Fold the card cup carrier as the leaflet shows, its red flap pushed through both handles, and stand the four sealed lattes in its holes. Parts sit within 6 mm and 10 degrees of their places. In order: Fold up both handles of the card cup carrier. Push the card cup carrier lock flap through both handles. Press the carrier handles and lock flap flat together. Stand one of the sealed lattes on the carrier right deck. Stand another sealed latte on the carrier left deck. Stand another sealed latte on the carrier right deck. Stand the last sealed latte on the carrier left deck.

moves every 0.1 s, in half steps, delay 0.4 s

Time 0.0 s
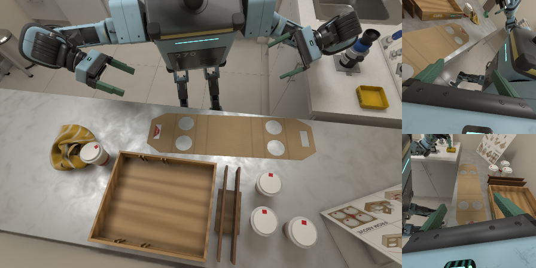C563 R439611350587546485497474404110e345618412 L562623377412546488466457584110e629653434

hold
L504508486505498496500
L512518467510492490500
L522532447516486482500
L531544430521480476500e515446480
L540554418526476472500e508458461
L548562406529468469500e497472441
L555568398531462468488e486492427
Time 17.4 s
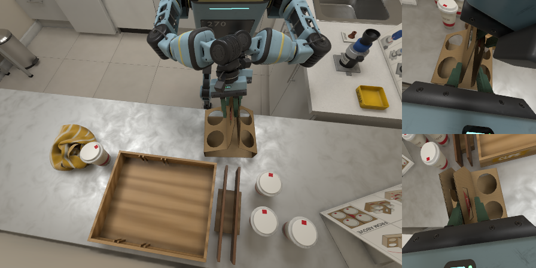C563 R521637333512587452402518507026e460620406 L525646348493563423400496507033e604630399

R446492502506496447500 L498532484504500499492
R447528501506494439500 L497546487507500499500
R460546501505494438500 L498552494509500498504
R476550499502494445500 L499544498
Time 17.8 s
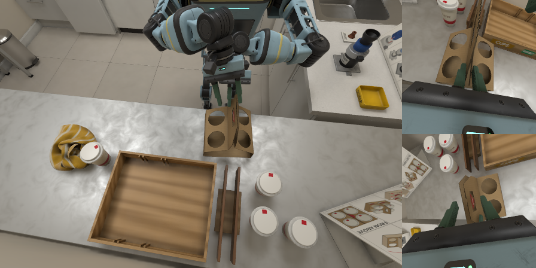C563 R518618333527584454406533506052e459611407 L525648348495566425400500506014e603629398

R487542500502494458500 L498530501503500500500
R496526501501496476500 L500516500503500500500
hold
hold
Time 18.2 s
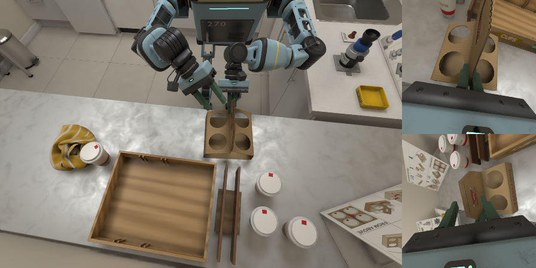C563 R508624333562566458429570505052e441628410 L525658346495570428400500507008e602633399

hold
hold
hold
R498522494499498483500 L498510501
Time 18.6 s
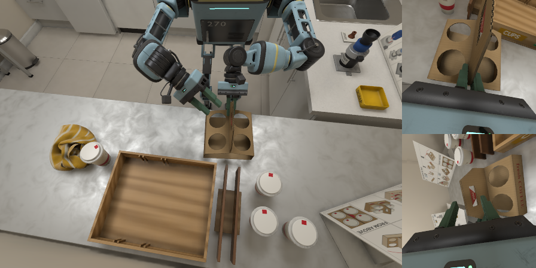C563 R507628333573556460440580504052e437639413 L524660346495570429400500507008e602635399

R500544490500494464500 L496518501
R513552490503492452500e520586522 L493524501
R533542494500492444500 L493522501
R546536497500490444500 L494518499
R544526498498492448500 L494512499500500500492
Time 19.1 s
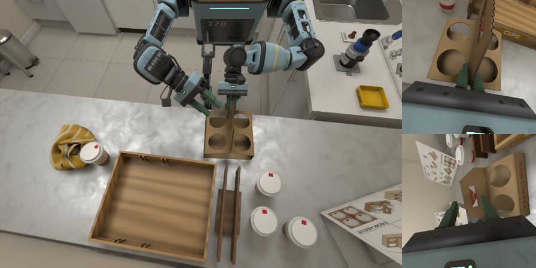C563 R507633332580547462451587503052e437645415 L524662346495570429400500506008e601636399

R534516498498494461500 L494508499
R522510498499496476500 L497506500
R510502497499498488500
R504502499
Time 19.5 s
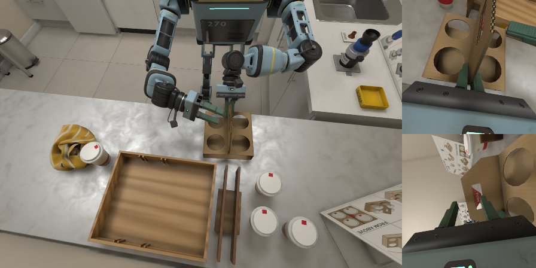C563 R515641331594511468489599501052e447662419 L523665346496570429400500506008e600638400

hold
hold
hold
hold
